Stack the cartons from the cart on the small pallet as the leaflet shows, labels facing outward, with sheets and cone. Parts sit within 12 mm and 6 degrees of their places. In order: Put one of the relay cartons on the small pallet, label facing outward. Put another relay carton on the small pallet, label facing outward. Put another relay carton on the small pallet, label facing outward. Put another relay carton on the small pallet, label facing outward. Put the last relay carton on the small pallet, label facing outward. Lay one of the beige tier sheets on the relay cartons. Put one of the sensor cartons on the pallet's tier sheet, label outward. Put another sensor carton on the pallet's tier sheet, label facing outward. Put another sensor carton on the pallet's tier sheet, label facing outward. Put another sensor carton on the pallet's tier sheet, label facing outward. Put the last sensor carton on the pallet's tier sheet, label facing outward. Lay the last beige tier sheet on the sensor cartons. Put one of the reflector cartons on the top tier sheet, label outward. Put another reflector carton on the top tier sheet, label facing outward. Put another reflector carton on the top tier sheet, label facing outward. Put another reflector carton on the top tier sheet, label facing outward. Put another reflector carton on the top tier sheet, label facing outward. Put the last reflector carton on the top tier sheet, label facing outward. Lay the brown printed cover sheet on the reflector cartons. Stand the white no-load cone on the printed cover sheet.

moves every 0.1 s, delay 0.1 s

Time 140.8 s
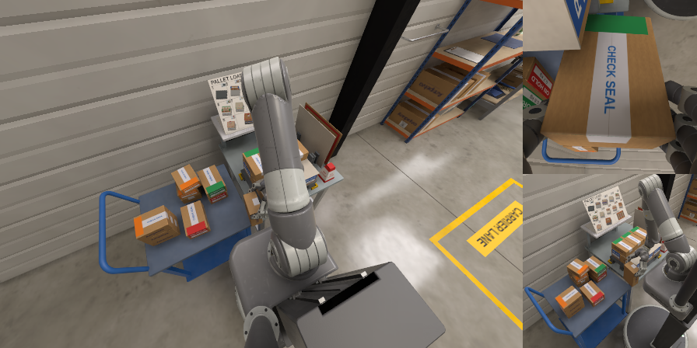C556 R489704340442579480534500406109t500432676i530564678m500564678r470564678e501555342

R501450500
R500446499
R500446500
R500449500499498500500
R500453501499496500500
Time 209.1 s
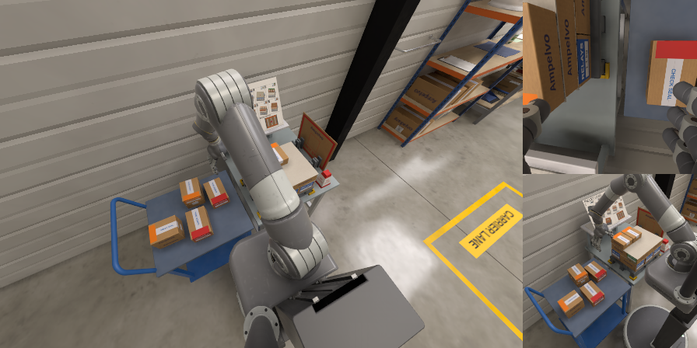C556 R448694399516598507411518458134t500420676i530578678m500577678r470577678e477559334

R439525487498501505500
R439530487498502505500
R439533487498502505500
R439535488498501506500
R441535488499501506500
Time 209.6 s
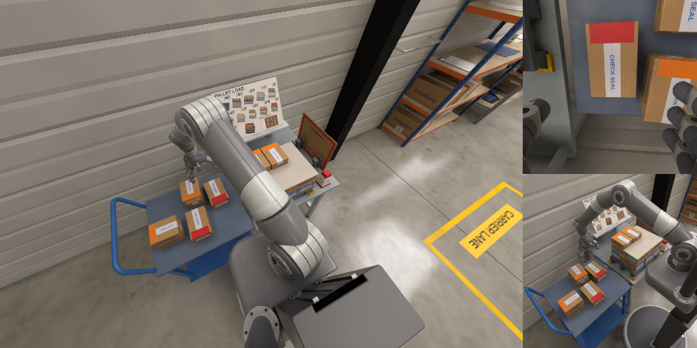C556 R414708392509600503409509461134t500420676i530578678m500577678r470577678e462577337

R448534489499501505500
R456532490499501504500
R468528494500500504500
R480523497500500503500
R491515499
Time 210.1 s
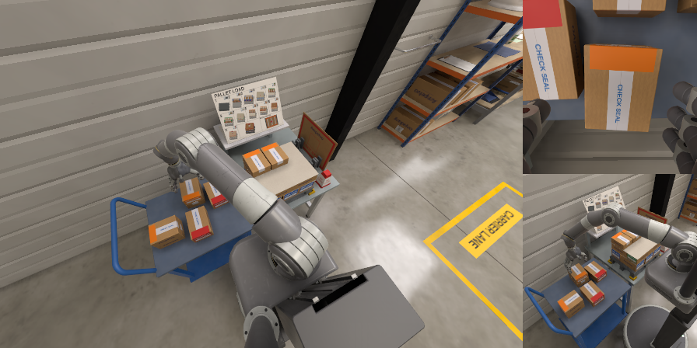C556 R387726386502600500407502462134t500420676i530578678m500577678r470577678e451601337

R497509501
hold
hold
hold
R501500500
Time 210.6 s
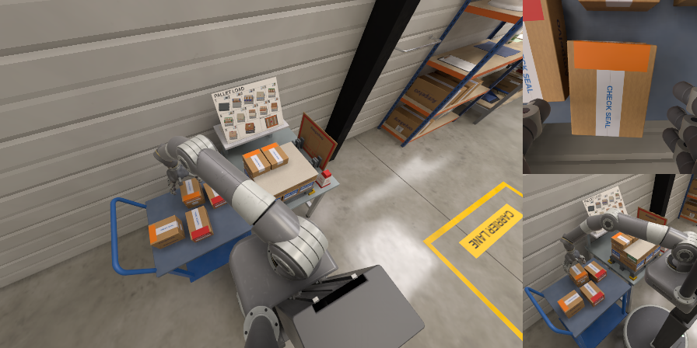C556 R384731386501600500407501462134t500420676i530578678m500577678r470577678e449606337

hold
R500504499
R500509499
R501518499
R501526500
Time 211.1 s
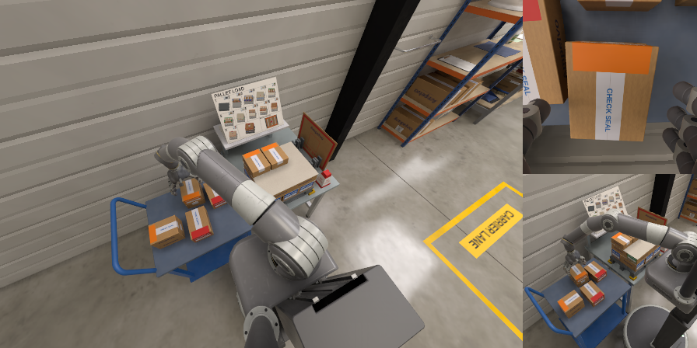C556 R384734386501600500407500462134t500420676i530578678m500577678r470577678e449607337

R500529500
R500526500
R500518500
R500511500t500506500i500496500m500496500r500496500
R500505500t500513500i500488500m500488500r500488500
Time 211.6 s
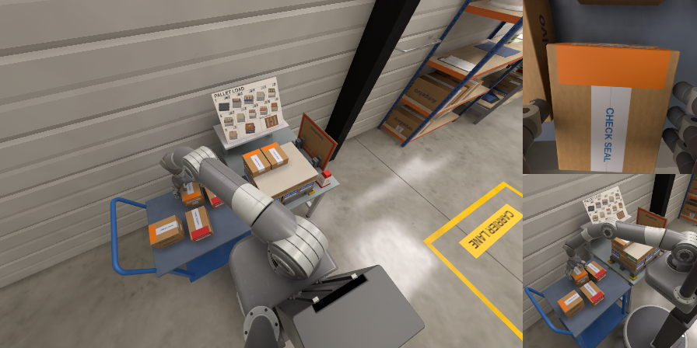C556 R385746386501600499407501462134t500420676i530577678m500577678r470577678e448619337

Ri500488500r500488500
Rt500509500i500488500m500488500r500488500
Rt500501500i500488500m500488500r500488500
Rt500498501i500498500m500499500r500498500
Rt500509503i500497501m500497501r500497501
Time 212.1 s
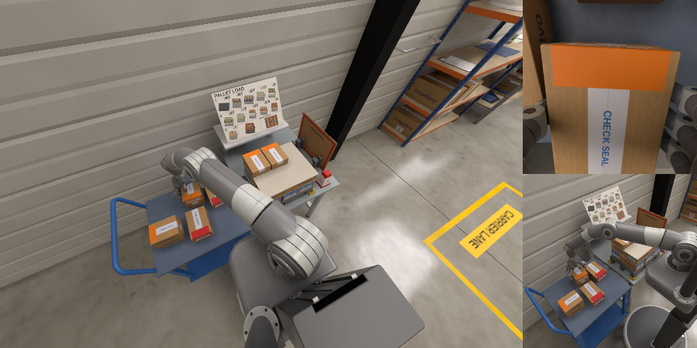C556 R385747385501600500407501462112t500428676i530563678m500563678r470563678e448620337

Rt500522503i500495501m500495501r500495501
Rt500524502i500491501m500492501r500491501
Rt500525500i500485500m500486500r500485500
R499499500m500485500r500484500
R499497500i500484500
R500495500i500485500
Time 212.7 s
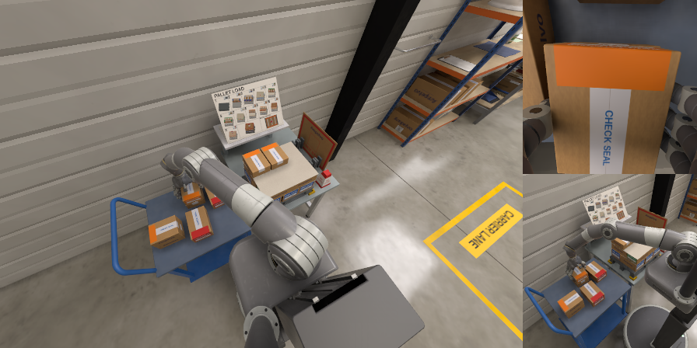C556 R385747385501600500407501462109t500432677i530564678m500564678r470564678e448620337

R501492500
R501490500
R500489500
R499488500
R500490500
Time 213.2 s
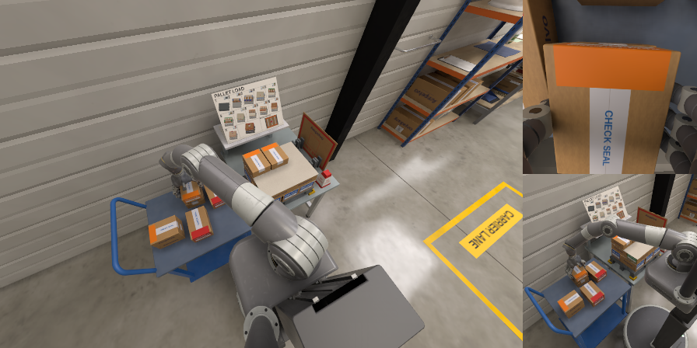C556 R385743385500600500407500462109t500432677i530564678m500564678r470564678e448616337

R501494500
R501497500
hold
hold
R500494500
R501488501
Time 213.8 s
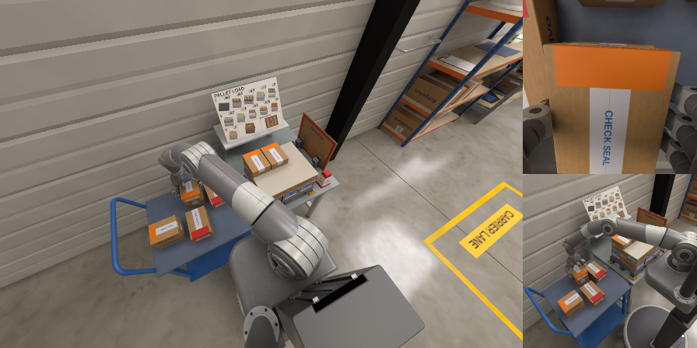C556 R385741385501600500407500462109t500432677i530564678m500564678r470564678e448614337

R506477502500503500500
R514468504500507500500
R526457509500514500500
R539451513500520500500
R551447517500526500500
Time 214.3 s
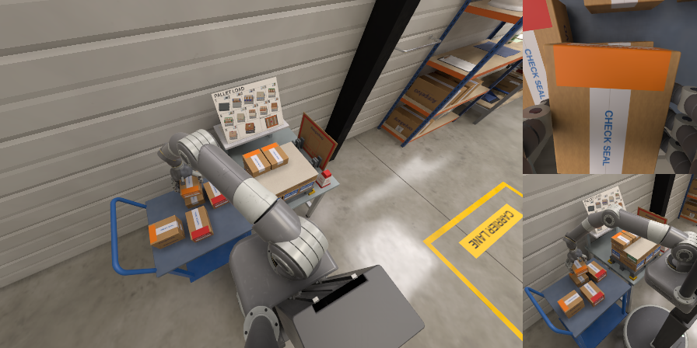C556 R391728387500600500404500473109t500432677i530564678m500564678r470564678e452599338

R558446518499530500500e529443497
R562446520499532499500
R563447521499533499500
R563452521499533499500
R564457521499533499500
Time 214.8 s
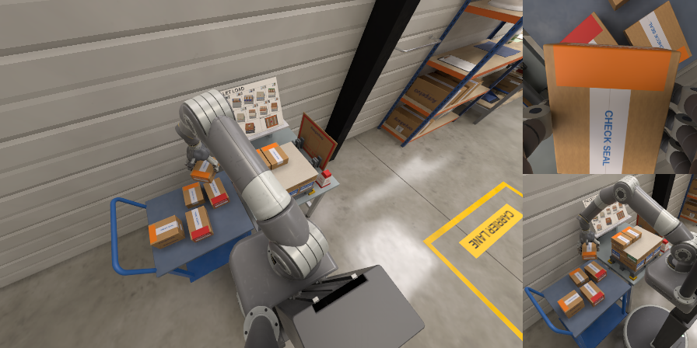C556 R421699398499600501404499528109t500432677i530564678m500564678r470564678e469568336

R563468520499533499500
R563477520499533499500
R563488521499533499500
R563495521499533499500
R562499521500532499500
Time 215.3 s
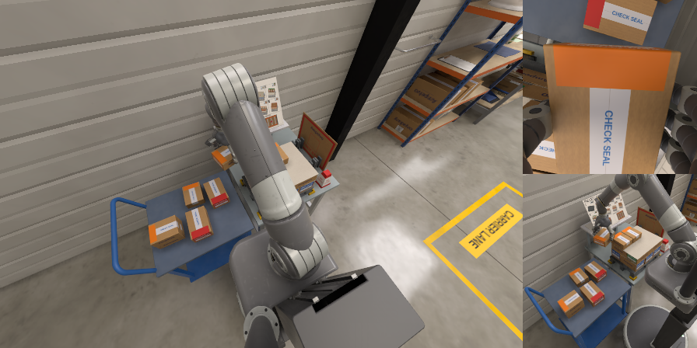C556 R456684409499600500439500579109t500432677i530564678m500564678r470564678e483555334

R561499520500532500500
R562499520500532500500
R563499520500532499500e513506512
R563499520500532499500e512508513
R562499520500532500500e515509515
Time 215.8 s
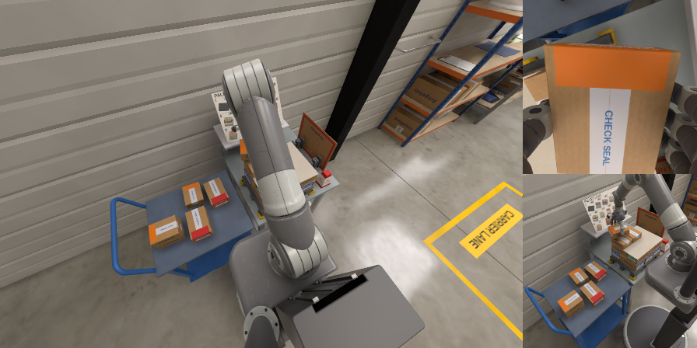C556 R490684420500600500497500600109t500432677i530564678m500564678r470564678e492556340

R562499521501532500500
R562499520501532499500
R562499520500532499500
R561499520500531500500
R558500519501529500500
